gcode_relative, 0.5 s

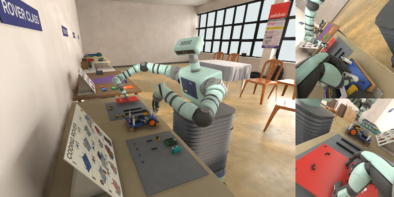R 523 -406 49, -31 0 -95, -1 100 0, 33, tips 14 10 93, 14 73 93, 6 38 53. L 425 54 116, 1 -2 -100, -1 100 -2, 5, tips 12 -29 104, 20 -47 105, 5 -47 106. Base. Camera 793 930 560, -31 -88 -35, -94 34 -1

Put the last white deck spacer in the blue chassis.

T1 G91 G1 X-0.4 Y1.1 Z0.7 A0.0 B0.0 C0.0 S18.5
T2 G91 G1 X0.3 Y-0.1 Z-21.2 A0.0 B0.0 C0.0 S0.0
